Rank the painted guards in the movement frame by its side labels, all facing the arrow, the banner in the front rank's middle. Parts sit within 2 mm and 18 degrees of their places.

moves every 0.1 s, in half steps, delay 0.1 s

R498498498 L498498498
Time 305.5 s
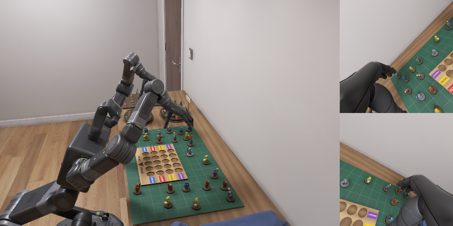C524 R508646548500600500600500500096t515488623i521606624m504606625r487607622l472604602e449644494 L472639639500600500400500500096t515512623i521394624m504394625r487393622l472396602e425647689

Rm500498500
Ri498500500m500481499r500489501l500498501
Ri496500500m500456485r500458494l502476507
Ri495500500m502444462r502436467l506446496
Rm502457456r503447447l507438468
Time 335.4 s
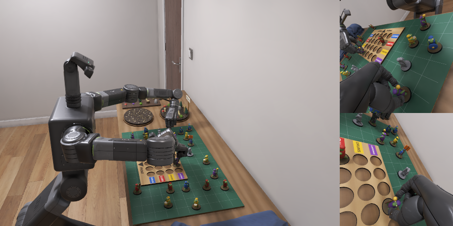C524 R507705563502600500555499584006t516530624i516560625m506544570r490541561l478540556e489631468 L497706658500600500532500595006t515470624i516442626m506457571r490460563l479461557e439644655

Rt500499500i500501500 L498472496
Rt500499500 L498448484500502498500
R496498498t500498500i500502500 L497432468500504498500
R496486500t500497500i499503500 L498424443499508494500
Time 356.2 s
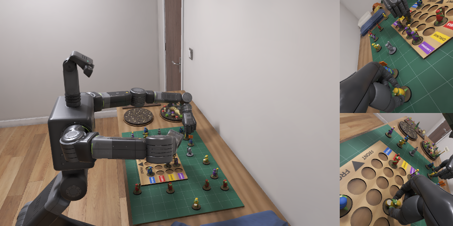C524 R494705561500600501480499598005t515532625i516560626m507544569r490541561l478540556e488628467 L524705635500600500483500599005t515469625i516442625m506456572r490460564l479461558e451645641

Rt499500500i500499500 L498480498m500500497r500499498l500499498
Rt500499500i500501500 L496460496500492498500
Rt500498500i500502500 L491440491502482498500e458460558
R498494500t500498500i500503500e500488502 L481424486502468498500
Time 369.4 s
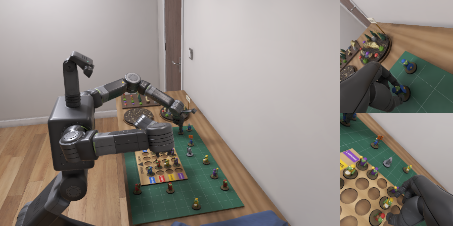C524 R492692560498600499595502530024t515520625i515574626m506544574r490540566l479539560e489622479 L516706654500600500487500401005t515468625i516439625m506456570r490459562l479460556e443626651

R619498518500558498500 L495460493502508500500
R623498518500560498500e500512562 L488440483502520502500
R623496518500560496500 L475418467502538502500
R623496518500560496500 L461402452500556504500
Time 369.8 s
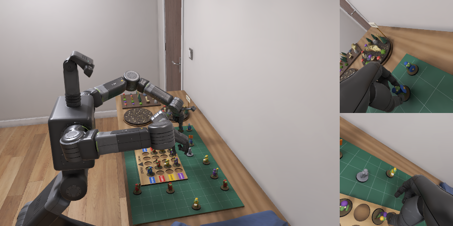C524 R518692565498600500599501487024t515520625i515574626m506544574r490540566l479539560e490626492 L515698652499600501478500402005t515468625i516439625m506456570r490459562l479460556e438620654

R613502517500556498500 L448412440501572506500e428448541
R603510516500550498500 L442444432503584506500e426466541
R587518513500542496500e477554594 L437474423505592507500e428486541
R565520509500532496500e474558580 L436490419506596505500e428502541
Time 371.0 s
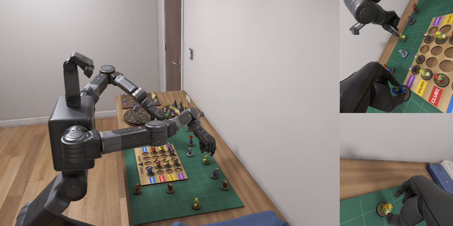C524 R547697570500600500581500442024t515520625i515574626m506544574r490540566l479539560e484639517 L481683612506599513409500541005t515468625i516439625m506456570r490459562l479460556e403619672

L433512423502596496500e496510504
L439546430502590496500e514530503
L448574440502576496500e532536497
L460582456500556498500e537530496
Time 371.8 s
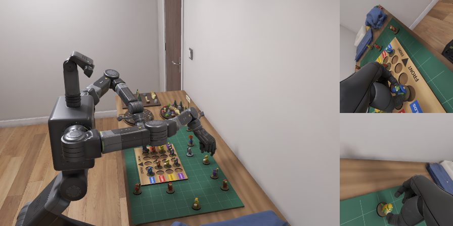C524 R547697570500600500581500442024t515520625i515574626m506544574r490540566l479539560e483639517 L463701591520598505480499598005t515468625i516439625m506456570r490459562l479460556e408627671

L498502498e498504502
Le498498502
hold
hold
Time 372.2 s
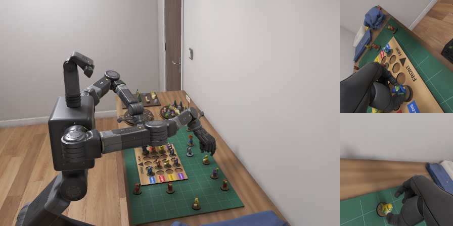C524 R547697570500600500581500442024t515520625i515574626m506544574r490540566l479539560e483639517 L463702591520598505480500598005t515468625i516439625m506456570r490459562l479460556e408627671

R498512498500502500500t500503500i500496500 L498504498500498496500
R498526496500504500500t500506500i500493500e493528509 L498510498503498494500
R496536496t500506500 L494510497
R496536498500502500500t500506500i500493500 L492506497500500504500
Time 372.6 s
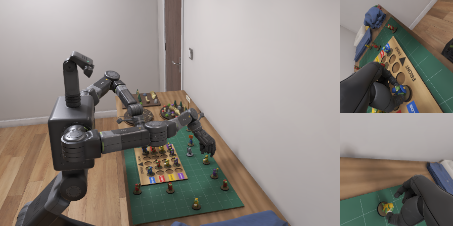C524 R547699570500600500581500441020t515522625i515571626m506544574r490540566l479539560e483641518 L463703591522597505479500598005t515468625i516439625m506456570r490459562l479460556e408628672

R498526498t500505500i501493500 L498504498496500516500
R498516498t500505500i501493500 L508504501495500526500
R498508496t500505500i501492500 L512504501495500528500
Rt500505500i501493500 L510502499496500524500
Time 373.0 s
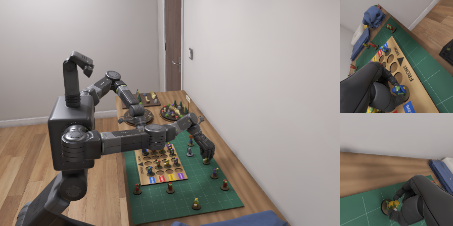C524 R547705570500600500580500440009t515529625i516562626m506544574r490540566l479539560e482645519 L462704591514599504479499598005t515468625i516439625m506456570r490459562l479460556e410628671

Ri501493500 L506500499497500514500
Rt500505498i500495498m500500499l500500499
Rm500500497r500500498l500500498
Rr500500497l500500497
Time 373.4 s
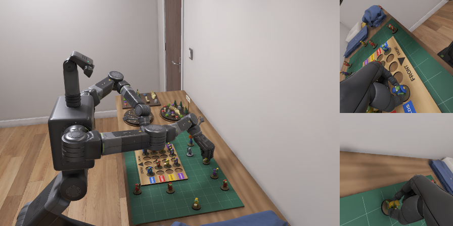C524 R547705569500600500580500440006t515530625i516558627m506544574r490540566l479539560e482645519 L464705591503600501479499598005t515468625i516439625m506456570r490459562l479460556e414628670

Rm500500497
hold
Rm500500498r500501498l500500499
R496496500
L498500498
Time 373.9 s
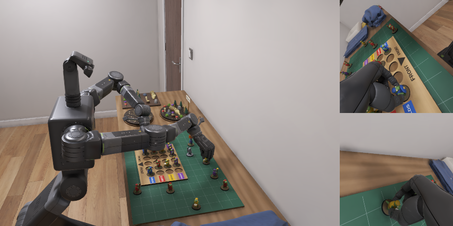C524 R547706570500600500580500440006t515531624i516558626m506544570r490541562l478539556e482646519 L464705591503600501479499598005t515468625i516439625m506456570r490459562l479460556e414628670

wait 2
L498498498
hold
R498490496 Lt500498500i500502500
R498480496 Lt500499500i500501500
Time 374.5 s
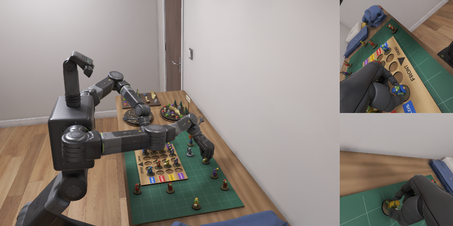C524 R547706570500600500580500440006t515531624i516558626m506544570r490541561l478539556e482645519 L464705591503600501479499598005t515468625i516439625m506456570r490459562l479460556e414628670

R494460495 Lt500501500i500499500
R485442492498502500500 Lt500502500i500498500
R469436487498504502500 L498492498t500503500i500497500
R452448479496506504500 L498482498t500503500i500497500
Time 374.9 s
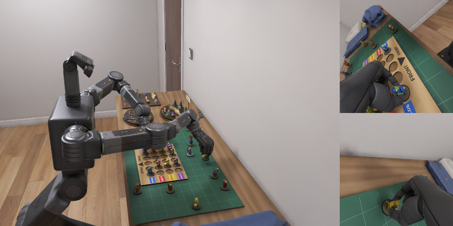C524 R544696569500600499579499439006t515531624i516558626m506544570r490541561l478539556e484641515 L464705591503600501479499598008t515470625i516437626m506456570r490459562l479460556e414628670

R436468474493508505500e516480463 L497462506500498500500t500508500i499492500m500500502r500501502l500500501
R427486469493508507500e514490461 L498442520500492500500t500509500i499491500r500500502l500500502
R421494466493510507500e512496463 L496436544500484500500m500501503
R419496466493510507500e510490465 L493448570500474500500m500500502r500500502l500500502
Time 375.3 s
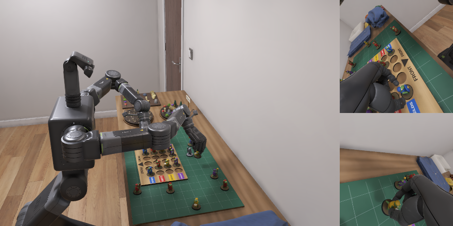C524 R531692563496600495576500435006t515531624i516558626m506544570r490541561l478539556e487638507 L463696595503600501474500597021t515478625i515428626m506456572r490459564l479460557e406626672

R419500466491510507500e507476473 L493470594500466502500m500500502
R419500466491510509500e506466480 L493486610500462502500m500500502
R419500466491510509500e504460484 L492494620500458502500r500501501l500501501
R421500466493510509500e501458488 L490498622500456502500m500500501
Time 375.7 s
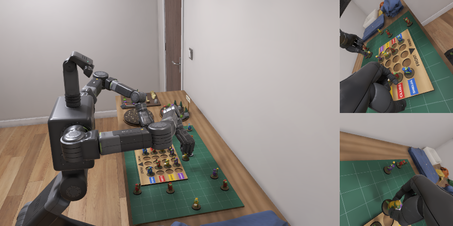C524 R517692557492599491572499431006t515531624i516558626m506544570r490541561l478539556e488634503 L462692613502600501454500589023t515480625i515427626m506457574r490459565l478460559e391629675

R423500466493510507500t502504500e499456494 L492498622500456502500
R429500469493510507500e496454500 L492498620500456502500
R442514474495508508500e494458503 L492504616500458502500
R460538482497506506500e495484510 L493512606500462500500
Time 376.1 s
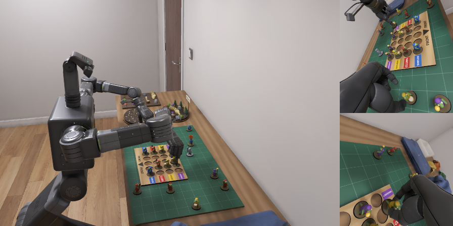C524 R501693551487598487568499426006t516530625i516558626m506544570r490541561l478539556e488624500 L460692640500600500427500569023t515480625i515427626m506457574r490460566l478461559e369637674

R475550489 L493518586502470500500e465514492
R487546493 L496522562502478500500e479516494
R496524496500500502500 L498516538502486500500
L498508516500494500500
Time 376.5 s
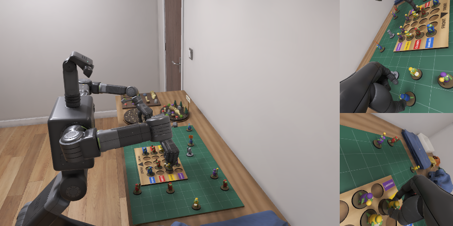C524 R498701550485598486567500425006t516530625i516558626m506544570r490541561l478539556e488626501 L459696653500600500418500557023t515480625i515427626m506457574r490460566l478461559e365639673

R500500498 L498500502
hold
hold
Rt500505499
hold
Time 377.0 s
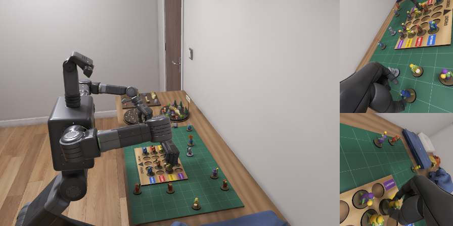C524 R498701550485598486567500425006t516530625i516558626m506544570r490541561l478539556e488627502 L459697654500600500417500555023t515480625i515427626m506457574r490460566l478461559e364639672

hold
R500500498
hold
hold
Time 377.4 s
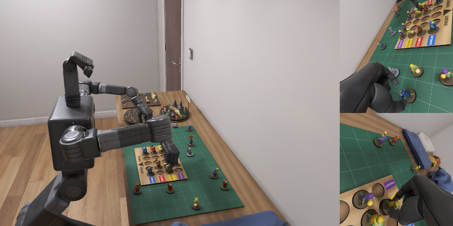C524 R498702550485598486567500425006t515530625i516558626m506544570r490541561l478539556e488627502 L459697654500600500417500555023t515480625i515427626m506457574r490460566l478461559e364639672

hold
R500506498504502504500 L500512498500496500500t500496500i500504500
R502512496507504507500 L500528498500492500500t500493500i500506500
R504512496508504505500 L500538496500492500500i500506500
R504506500506502499500 L500536496t500494500i500507500
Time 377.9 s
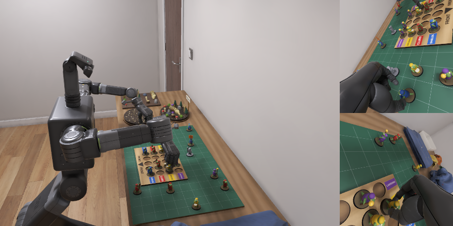C524 R498703550482598488566503425006t515530625i516558626m506544570r490541561l478539556e489628501 L459699654500600500415500553019t515477625i515430626m506457574r490460566l478461559e364639672

R498504498511502487500 L500528498t500494500i500507500
R493504493518500480500 L500518500t500495500i500507500
R489504489518500478500 Lt500495500i501507500
R489504489516500481500 L498500496t500494500i501507500
